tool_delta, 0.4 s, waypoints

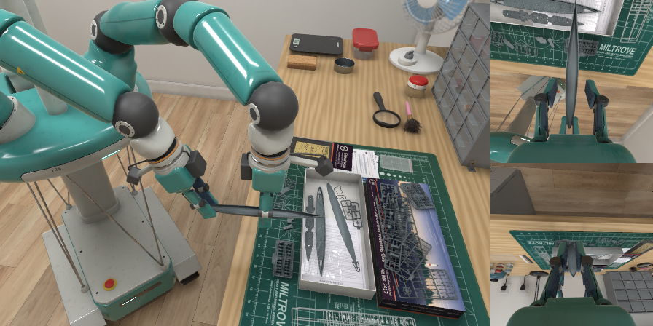R -69 523 429, 43 90 -4, 10 0 100, 14. L 42 516 419, 0 100 0, -10 0 -100, 50. Camera 1402, 0 69 73, 100 0 0

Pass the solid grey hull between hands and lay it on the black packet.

R500500500500500500494 L500500503500500500463
